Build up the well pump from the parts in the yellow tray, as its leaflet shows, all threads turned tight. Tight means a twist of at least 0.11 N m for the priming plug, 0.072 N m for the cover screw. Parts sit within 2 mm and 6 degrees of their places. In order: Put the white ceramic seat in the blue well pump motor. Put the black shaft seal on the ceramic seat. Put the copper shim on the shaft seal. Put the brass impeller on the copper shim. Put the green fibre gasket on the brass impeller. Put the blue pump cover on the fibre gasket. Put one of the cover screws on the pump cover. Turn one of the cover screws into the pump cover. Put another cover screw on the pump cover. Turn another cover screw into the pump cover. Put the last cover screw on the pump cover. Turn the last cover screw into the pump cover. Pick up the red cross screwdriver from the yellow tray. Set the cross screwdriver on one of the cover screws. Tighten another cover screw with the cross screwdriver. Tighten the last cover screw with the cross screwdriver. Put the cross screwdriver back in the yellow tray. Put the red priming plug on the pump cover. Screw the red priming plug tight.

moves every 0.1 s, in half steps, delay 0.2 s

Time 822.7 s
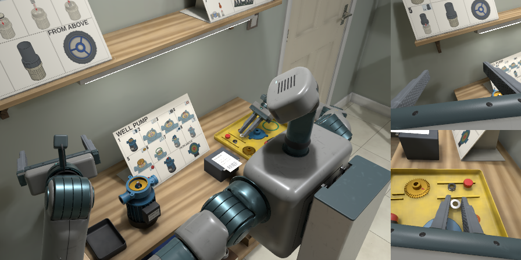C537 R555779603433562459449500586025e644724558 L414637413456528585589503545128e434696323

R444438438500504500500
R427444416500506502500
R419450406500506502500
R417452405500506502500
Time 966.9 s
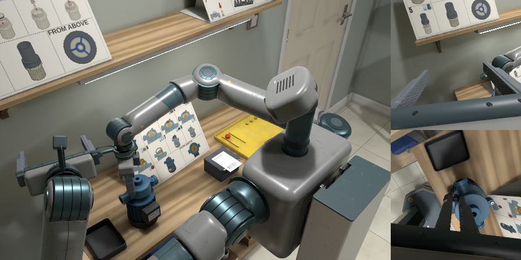C537 R440735467500600500472500596016e509653515 L413637412456528585589503545128e434695323

R502498500500364500500
R502500500500364500500
R502498500500362500500
R504498498500362500500
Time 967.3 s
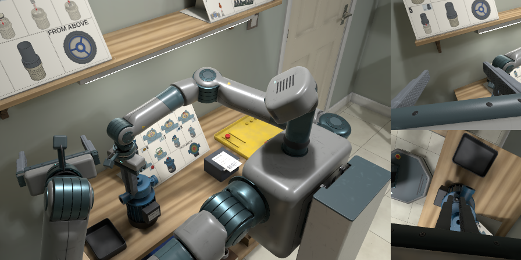C537 R441735467500600500412500547016e509657517 L413637412456528585589503545128e434695323

R504498500500364500500
R504498500500364500500e496512496
R504498500500364500500
R504498500500362500500
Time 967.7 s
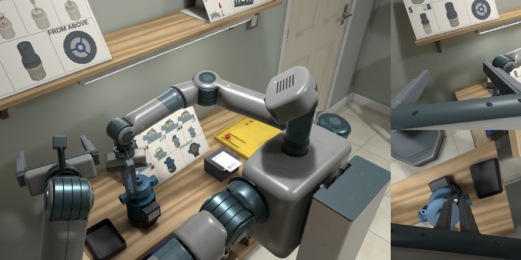C537 R440735467500600500405499469016e509660518 L413637412456528585589503545128e434695323

R504498500500362500500
R502498500500362500500
R502500500500364500500
R504502500500374500500
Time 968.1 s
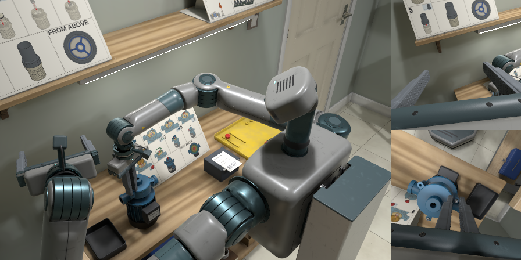C537 R441735467500600499457499410016e509662518 L413637412456528585589503545128e434695323

R504502500500412500500
hold
hold
hold
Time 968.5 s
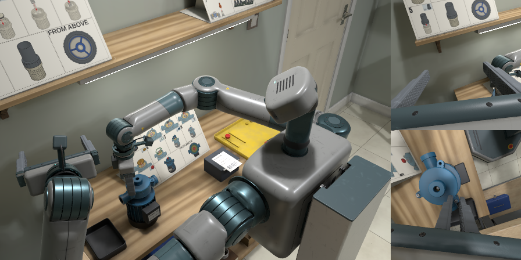C537 R440736467501600499527499404016e509665518 L413637412456528585589503545128e434695323

hold
R504498500500500502485
hold
hold
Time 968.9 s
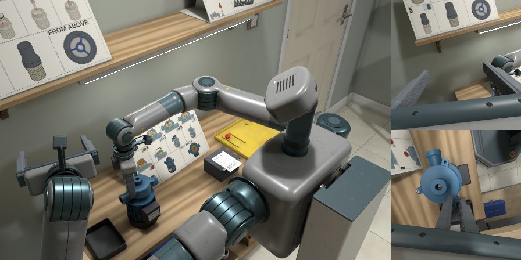C537 R441736467501600500534499406016e509665518 L413637412456528585589503545128e434695323

hold
hold
R502498500500528500500
R502498500500572500500
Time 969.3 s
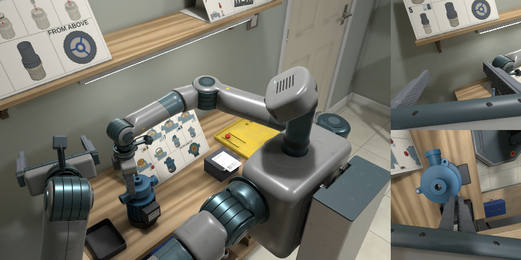C537 R441736467500600499534499406008e509665518 L413637412456528585589503545128e434695323

R502498500500610500500
R502498500500628500500
R502498500500634500500
R502498502500636500500
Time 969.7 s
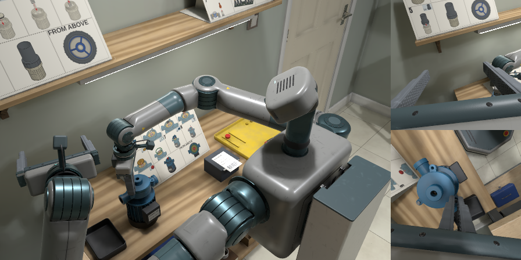C537 R441736466500600499492499400008e509664518 L413637412456528585589503545128e434695323

R502498502500636500500
R502498502502636500500e498478488
R502498502502636500500
R504498502502638500500
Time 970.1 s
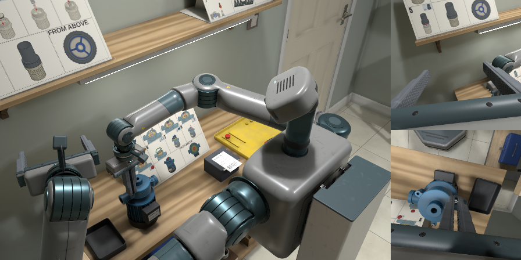C537 R440736466500600499423499436008e509663518 L413637412456528585589503545128e434695323

R504498502500638500500
R504498502500638500500
R504498502502636500500
R504498502502636500500
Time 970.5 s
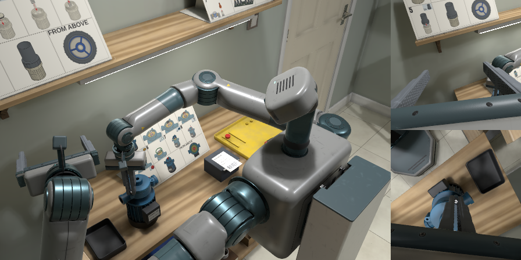C537 R440736466500600499401500511008e509659517 L413637412456528585589503545128e434695323

R506498502502636500500
R506498502502638500500
R506498502500638500500
R506498502500638500500
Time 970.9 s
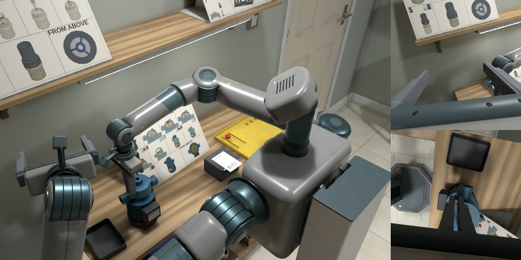C537 R440736466500600500439500579008e509656516 L413637412456528585589503545128e434695323

R506498502500636500500
R506498502502636500500e497470478
R506498502502636498500
R506496500500636498500
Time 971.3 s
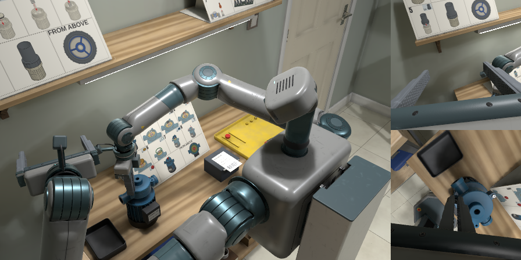C537 R440736467499600500515500599008e509652515 L413637412456528585589503545128e434695323

R506498500500638500500
R506498500500638500500
R506498500500636500500
R506498500500636498500
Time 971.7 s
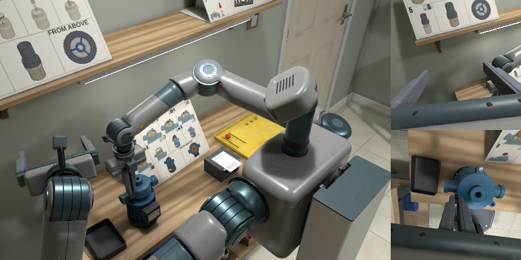C537 R440736467500600500582500557008e510647512 L413637412456528585589503545128e434695323

R506498498500636498500
R506496498500636498500
R504496498502610500500
R504496498502566500500
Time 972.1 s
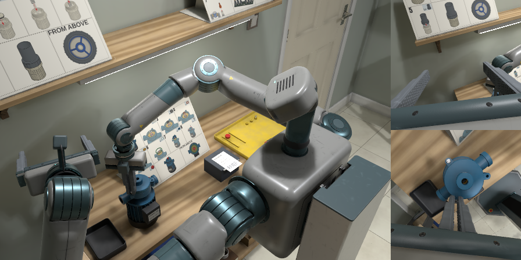C537 R440736467500600500598500481008e510641509 L413637412456528585589503545128e434695323

hold
hold
hold
hold
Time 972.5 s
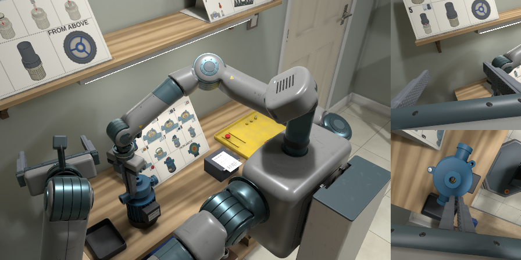C537 R440736467500600501583500445008e510638505 L413637412456528585589503545128e434695323

R504496500498500500510
R504496500498500500508
R504498500
hold
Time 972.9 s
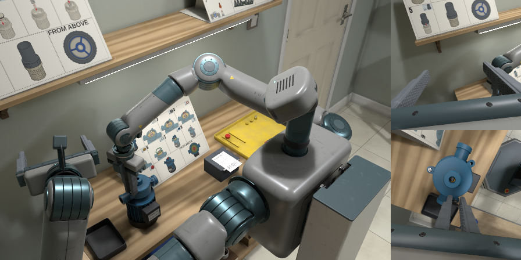C537 R440736466501600500583500445017e510638505 L413637412456528585589503545128e434695323

R502498500500488500500
R502496500500450500500
R504494500500408500500
R504496502500380502500
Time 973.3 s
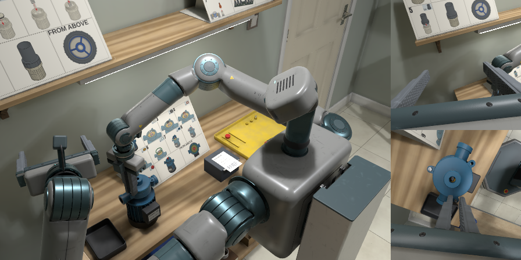C537 R440736466501600500585499448016e510638506 L413637412456528585589503545128e434695323

R504498502500368502500
R502498500500364500500
R502498500500362500500
R502498500500362500500
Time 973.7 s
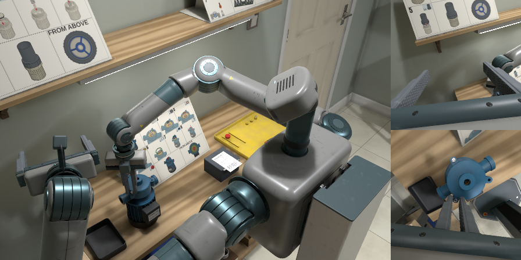C537 R441735467500600500599500514016e510642509 L413637412456528585589503545128e434695323

R504498500500362502500
R504498500500364500500
R504498500500364500500
R502498500500364500500
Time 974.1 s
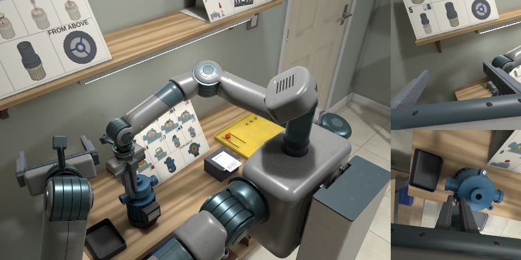C537 R441735467500600500558500581016e510648513 L413637412456528585589503545128e434695323

R502498500500362500500
R502498500500362500500
R504498500500362500500
R504498500500362500500e498522504
